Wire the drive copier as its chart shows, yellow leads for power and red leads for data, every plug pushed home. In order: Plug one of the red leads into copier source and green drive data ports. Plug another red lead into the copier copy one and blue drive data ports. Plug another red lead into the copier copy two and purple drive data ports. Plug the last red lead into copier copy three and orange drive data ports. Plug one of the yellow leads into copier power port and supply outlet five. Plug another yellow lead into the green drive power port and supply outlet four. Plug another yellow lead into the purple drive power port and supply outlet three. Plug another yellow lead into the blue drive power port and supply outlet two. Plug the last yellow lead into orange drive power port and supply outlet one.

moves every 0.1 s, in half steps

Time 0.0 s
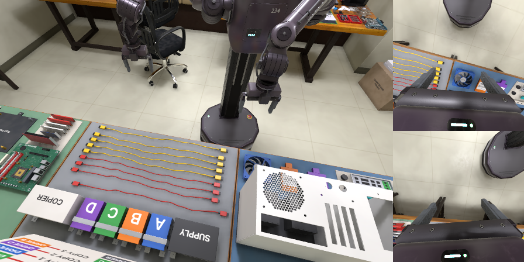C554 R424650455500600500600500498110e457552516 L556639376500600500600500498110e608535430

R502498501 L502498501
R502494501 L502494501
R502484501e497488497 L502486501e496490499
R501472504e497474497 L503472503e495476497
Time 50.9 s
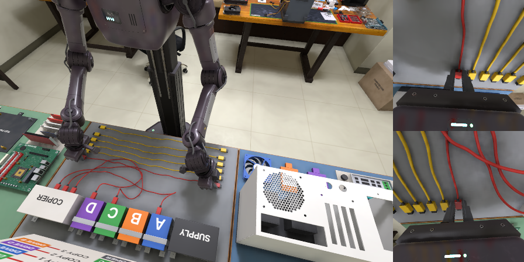C554 R363695352471596506481500402016e366622437 L518695319538592492522500598016e515621409

R493432491500482500500 L470432498500518500500
R491420482500468500500 L446420494502532499500
R486440473500454500500 L420440487500546500500
R483470467500444500500 L402470483500556500500
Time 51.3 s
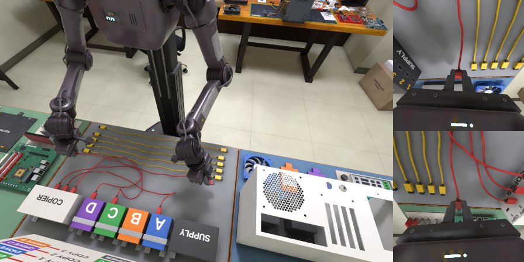C554 R361679348471596499504500400016e365621439 L507679317535592483544500590016e521619409

R480490464500440500500 L395488481500560500500
R479496462500440500500 L395494481500560500500
R482498464500440500500e485492483 L394500484500562500500
R482498465498440501500 L396498483501562502500
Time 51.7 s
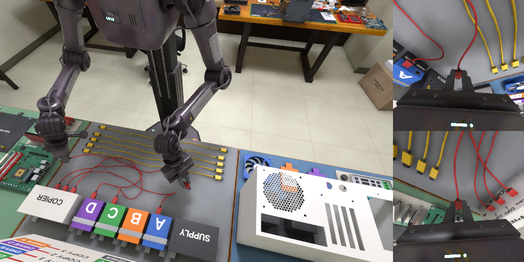C554 R357678340474595486548501412016e362620437 L484678313525592469580499560016e519620406

R482498465499440498500 L396498485501560502500
R482498465499440498500 L396498483499560502500
R482502465500442500500 L402502483498558501500
R483504467500446500500 L406504484500554500500
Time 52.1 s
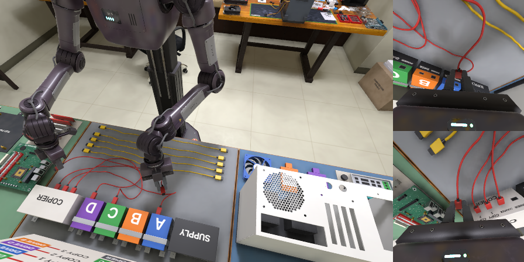C554 R353678333482596477579500439016e359618432 L464678310510592462597500524016e512621403

R485510469500454500500 L419510485501548502500
R488516470500460500500 L431514482501540502500e465500472
R490518470498468501500 L445518480500532500500
R489516468498476501500 L456516477500524500500
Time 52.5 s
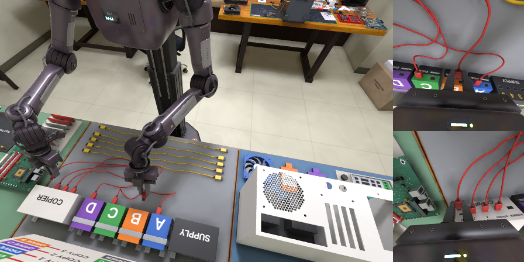C554 R350682325491595472596500471016e354614426 L445682305496592461599499487016e504621397

R493510473500484500500 L471512479499516502500
R497504480500492500500 L483506484499510502500
R499500490 L493502491
R501498496 L500498494
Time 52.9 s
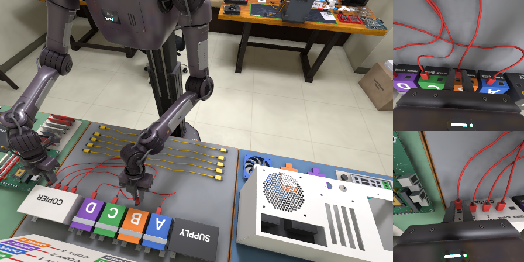C554 R348684319494596471598500479016e353612420 L440684301492592461598500479016e500621393

hold
hold
L501498502
hold
hold
hold
L502498501
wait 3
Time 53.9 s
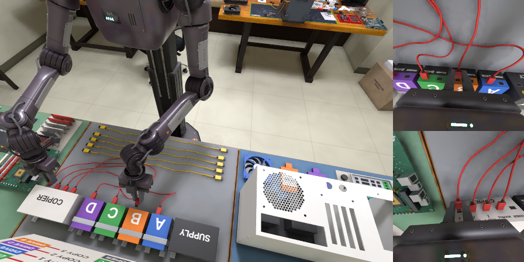C554 R348684319493595471598500479016e353611420 L441684300492592461598500479016e500621393

R501496498 L501498498
R500496494 L500498494
R499498490500498500500 L499498490
R499498490 L499498488
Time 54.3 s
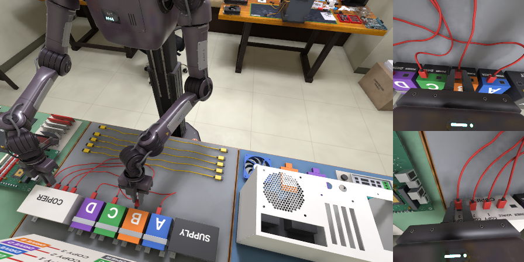C554 R348684318494596471598500479016e354611418 L441684299492592461598500479016e499621392

R499498488 L496498487
R498496484 L496496485
R499496482 L497496482
R498496478 L496498478
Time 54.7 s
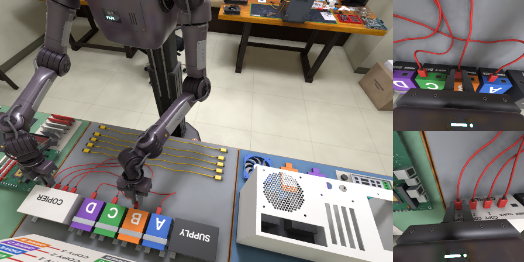C554 R348684316494596473598501480016e354609415 L440684297492592463598500479016e497620390

R497496480
hold
hold
hold
R501496496 L501498496
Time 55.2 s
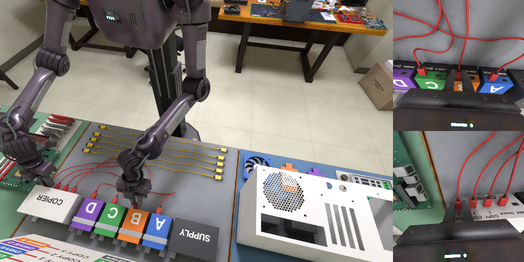C554 R347684315494596473598500480016e355609414 L440684296492592462598500479016e497620389

R502496501496502501510 L501498502498500501510
R502496501496502501505 L501498502498500501505
R502496501
L502498501
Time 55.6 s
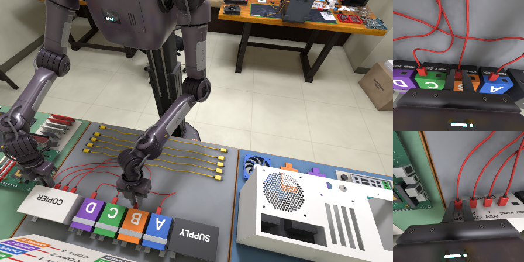C554 R348684315493595471598501479021e354610415 L440684296492592462598500479023e497620389

hold
hold
hold
hold
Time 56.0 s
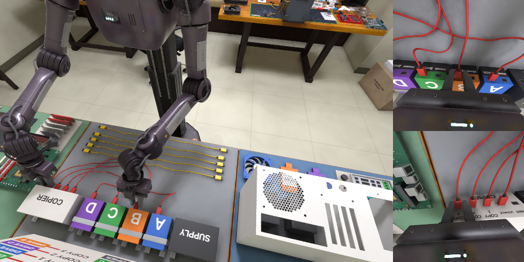C554 R348684315493595471598501479021e354610416 L440684296492592462598500479021e498620390

R501496504 L501496502
R501488502 L501488502
R501476504 L505476503500498500500
R506464513500510500500 L519464509500488500500
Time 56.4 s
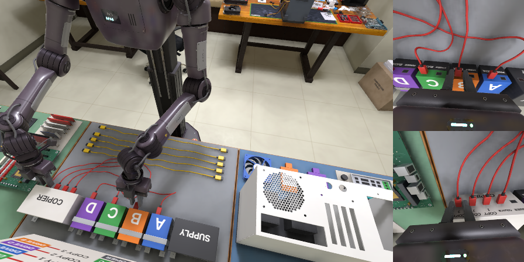C554 R347681315493595471598500479021e354610417 L440681296492592462598500479021e498620390

R511458524500522500505 L540458516502478499505
R517466539498536501500e511520534 L568468529502464499500
R521482552496550501500e513524546 L591484537502450499500
R523494560496558501500 L605496542504442501500
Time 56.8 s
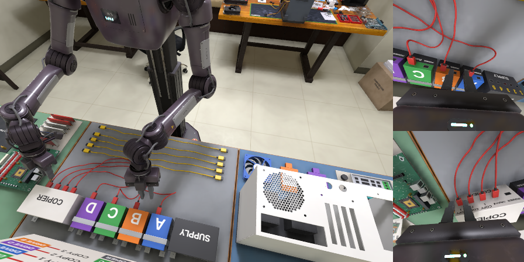C554 R350675323485595472589500454026e356615425 L454675302502592462600500506026e505621397

R523498560497560503500 L607498541504440501500
R523500560497560503500 L607500541504440501500
R523500560499558502500 L607500541504440501500
R523500560499558502500 L605500544504440501500
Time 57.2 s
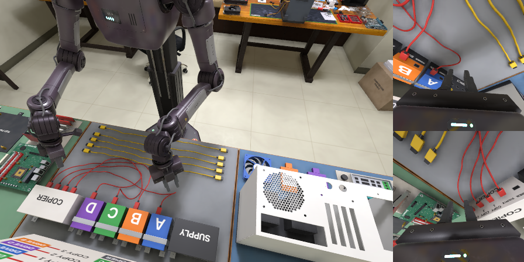C554 R356675336473594480559500419026e359619436 L477675311517594470587500549026e513621406

R523500560499560504500 L607502543502440501500
R523504560499560504500 L607506541502442501500
R521510561499558504500 L605510542503442503500
R521528561499556504500 L603526542503442503500
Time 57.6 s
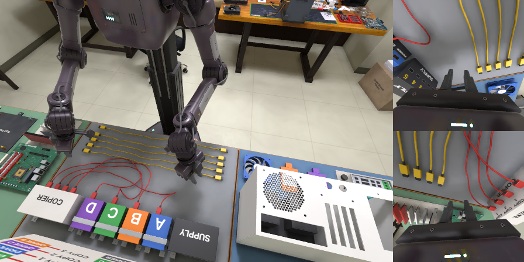C554 R361676349464593494517500401026e359619441 L501676320526595482556501583026e516621415

R519542555499554504500 L596542540502446501500
R515546546501546502500 L579546532502456501500
R513540534501532502500 L558542523501468502500
R508526521501518502500 L533526514500480500500
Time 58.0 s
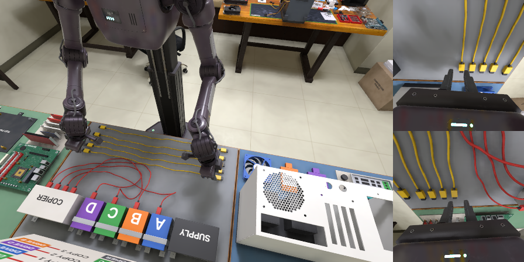C554 R364685359461592507483500401026e360620441 L519686326528596493525500597026e513622419

R503510510500508500500 L512510507
R501502504 L503500503
hold
hold
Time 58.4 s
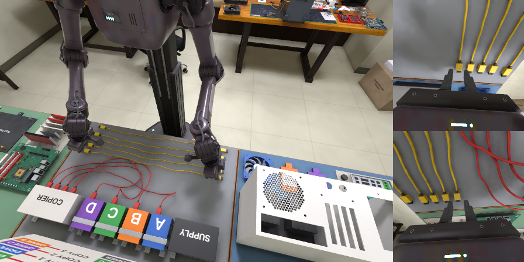C554 R365687360462592508479500402026e360620441 L521687327528596494522500598026e513622419

hold
hold
L498498501500498500500
R498500501
hold
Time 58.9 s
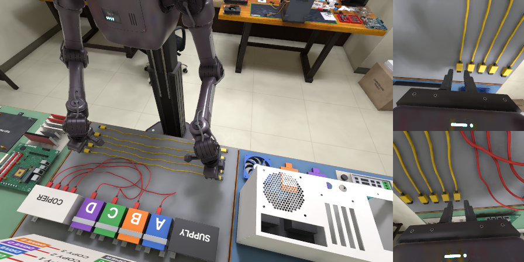C554 R365687360462592508479500402026e360620441 L520687327529596494521500598026e513622419

hold
hold
R497498503 L496498501
R491498507500502500500 L489498499500502500500 B500502502
R486500510 L482498497 B499504506
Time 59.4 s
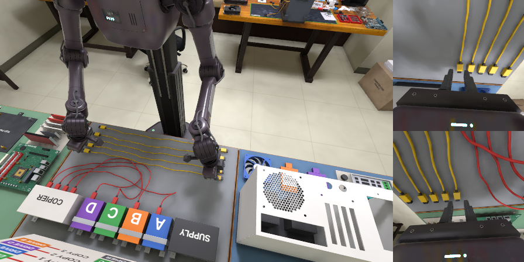C554 R364687360462592508479500402026e361620441 L520687327529596494522500598026e513622418

R480500512500504500500 L478500494498504501500 B499506509
R475498515498504501500 L471500493498506501500 B499507511
R467498517498504501500 L461500492500506500500 B498509513
R460500521500506500500 L453498488500506500500 B498510515
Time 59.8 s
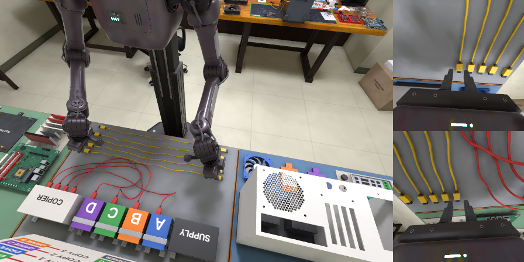C554 R364687360462592508479500402026e362620442 L520687327529596494522500598026e517622418

R457498524500508500500 L449498487500506500500 B498512517
R453498525500508500500 L444498486500506500500 B498513519
R449498526500508500500 L439498483500508500500 B497514520
R446498529501508502500 L438500484501508502500 B497514521
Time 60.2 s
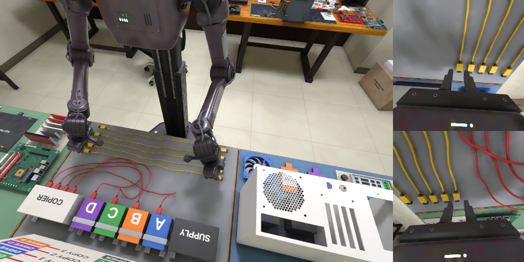C554 R364687360462592508479500402026e367619443 L520687327529596494522500598026e525622416

R444498532501508502500 L433500483501508502500 B497515522
R442500530500508500500 L431498482500510500500 B497515523
R442500530500508500500 L433498483498510501500 B497515523
R444498530500510500500 L433498483498508501500 B497515523
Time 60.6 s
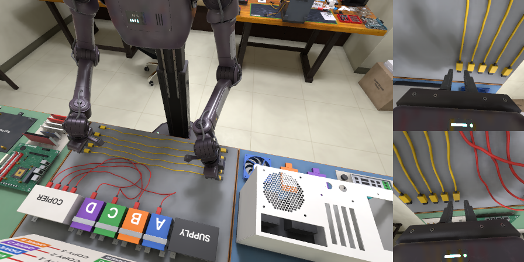C554 R365687360462592508480500402026e373618444 L521687327529596494521500598026e531622415

R446498529500510500500 L434498485500508500500 B497515522
R450498528500508500500 L439498483500508500500 B497515521
R453498525501506502500 L444500484501508502500 B497514519
R455500525501506502500 L446498486501508502500 B498512518
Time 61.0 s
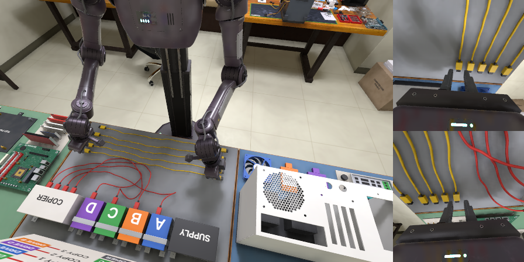C554 R365687360462592508480500402026e380618444 L521687327529596494521500598026e537622413

R458500522500506500500 L451498489500506500500 B498510516
R465500518500506500500 L458498489500506500500 B498509514
R471498516500506500500 L464498491 B498508512
R477498515 L474498495498504501500 B499507509
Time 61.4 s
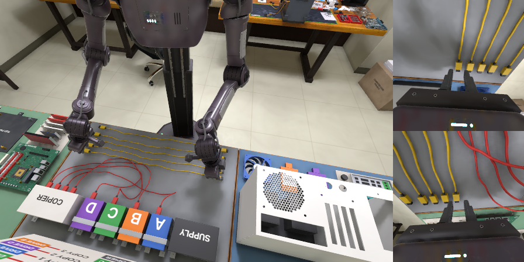C554 R365687359462592508480500402026e386618444 L521687327529596495521499598026e539621412

R486498510498502501500 L482498497 B499505506
R491498505 L491500498 B500503504
L496500501
hold
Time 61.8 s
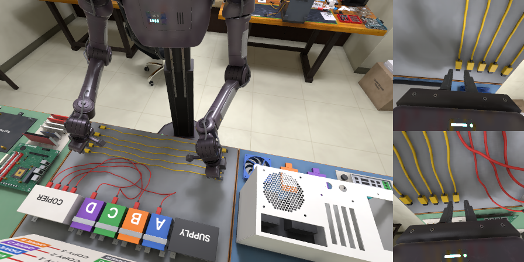C554 R366687359462592507480500402026e387618444 L522687327529596494521500598026e540621412

hold
L501498502
hold
hold
R500510506 L498512501500502500500
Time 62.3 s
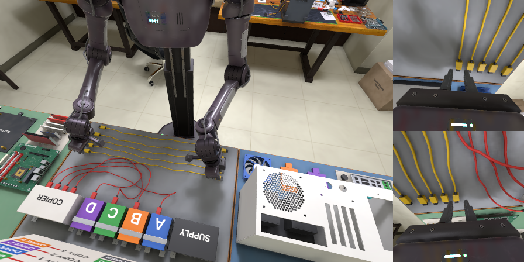C554 R366687359462592507480500402026e387618444 L522687327529596494521500598026e540621412

R496524509500502500500 L496526501
R498530509 L496530501500502500500
R499526504 L498528501
R502520506 L501522502
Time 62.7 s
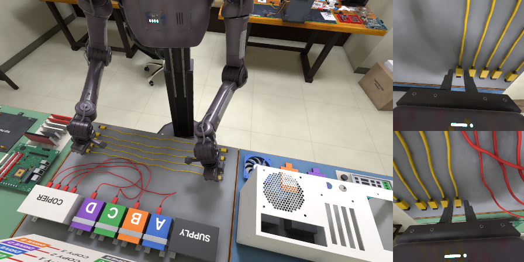C554 R365693360462592508479500402026e388618444 L521693327529596494522500598026e537621412

R501512504500500500474 L503514503500500500474
R501506504 L503508503
hold
hold
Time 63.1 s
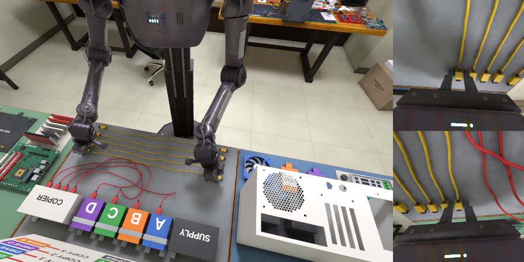C554 R365695361462592508479500402025e388618443 L521695327529596494522500598026e536622412

hold
L501498504
hold
hold
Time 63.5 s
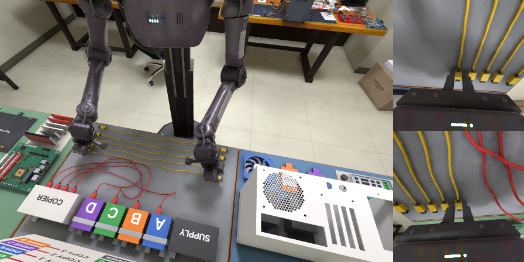C554 R365695361462592508479500402017e388618443 L521695328529596494522500598017e536622412

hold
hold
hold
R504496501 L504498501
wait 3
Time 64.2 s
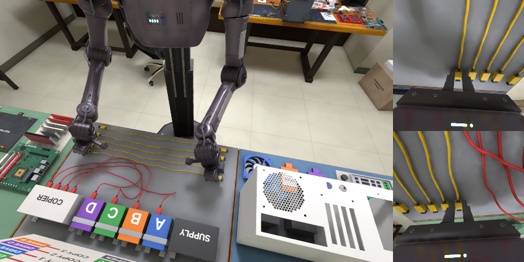C554 R365695361462592508479500402017e388618443 L521695327529596494522500598017e536622412

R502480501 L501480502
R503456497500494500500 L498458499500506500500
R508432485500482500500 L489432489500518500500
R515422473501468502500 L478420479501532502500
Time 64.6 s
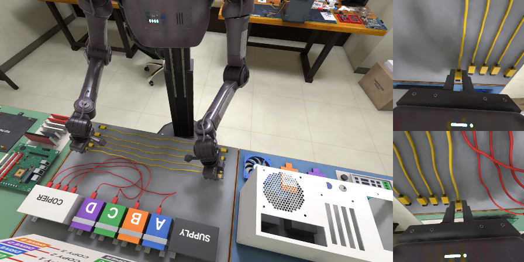C554 R366686359462592505486500401017e387617445 L520687326528596492528500596017e540621412

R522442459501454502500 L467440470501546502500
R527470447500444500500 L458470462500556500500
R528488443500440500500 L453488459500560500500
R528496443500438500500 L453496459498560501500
